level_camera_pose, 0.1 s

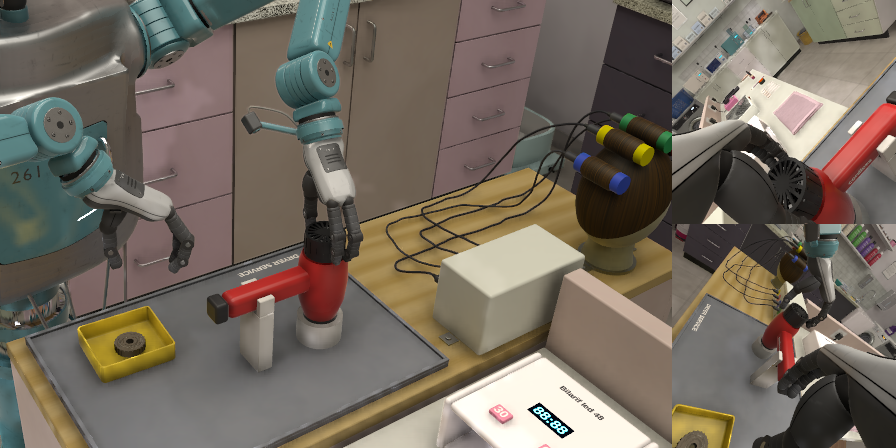R -204 664 929, 0 100 0, 99 0 13, 59, tips 15 10 124, 21 84 126, 4 84 125. L 32 670 1011, 0 100 -1, -49 1 87, 71, tips 15 -4 124, 21 -89 125, 4 -90 125. Base. Camera 855, 4 54 84, 100 -7 0
R449666482500600500599500513059t500500500i500500500m500500500 L508668503500600499451501587071t500500500i500500500m500500500 B500500500

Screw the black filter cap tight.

Rt500499500 L508668503500600499451501587070i500501500
